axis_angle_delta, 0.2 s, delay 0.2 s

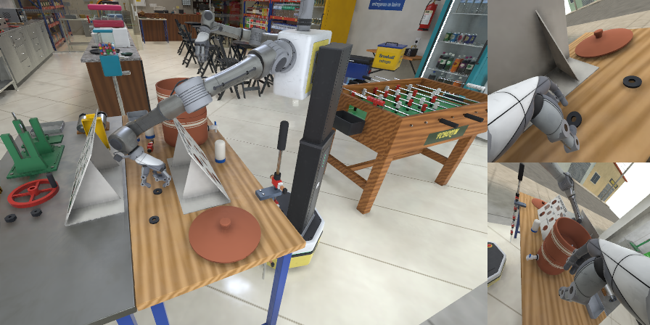R 645 18 1189, 0 0 -100, -27 96 0, 36, tips 14 25 134, 25 77 136, 6 77 136, -11 43 71. L 318 724 827, -11 13 -98, 77 64 0, 28, tips 15 -20 122, 16 -82 124, 7 -47 80, -11 -43 71. Base. Camera -402 1214 1481, 44 -72 -54, -84 -54 4

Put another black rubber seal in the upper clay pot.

right position: 0.0 0.0 0.0; gripper: 3.6; thumb: 0.0 0.0 0.0; index: 0.0 0.0 -0.1; middle: 0.0 0.0 0.0; ring: 0.0 0.0 0.0
left position: 0.0 0.0 -1.9; rotation: 0.73 -0.02 -0.68 0.1; gripper: 2.9; thumb: 0.0 0.0 0.0; index: 0.0 0.1 0.0; middle: 0.0 0.0 0.0; ring: 0.0 0.0 0.0
base: 0.0 0.0 0.0
